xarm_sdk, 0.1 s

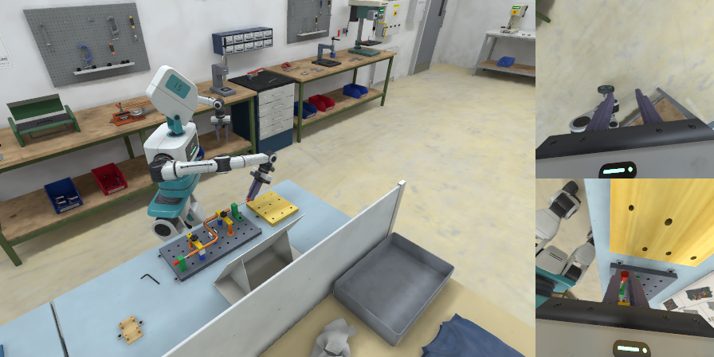R 468 -84 92, -41 -43 -81, 73 -69 -1, 17. L 202 470 183, 0 0 -100, 98 17 0, 50. Base. Camera 696 -1442 1147, -8 83 -56, 100 8 -2
right.set_servo_cartesian([468.1, -84.0, 92.1, -179.3, 36.3, 47.1])
right.set_gripper_position(113)
left.set_servo_cartesian([201.5, 469.9, 182.9, 179.9, 0.1, 100.0])
left.set_gripper_position(332)
base.move(0.0, 0.0, 0.0)

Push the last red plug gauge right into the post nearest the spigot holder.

right.set_servo_cartesian([467.3, -83.4, 92.8, -179.5, 38.5, 48.0])
right.set_gripper_position(6)
left.set_servo_cartesian([201.3, 469.6, 183.1, 179.9, 0.1, 100.0])
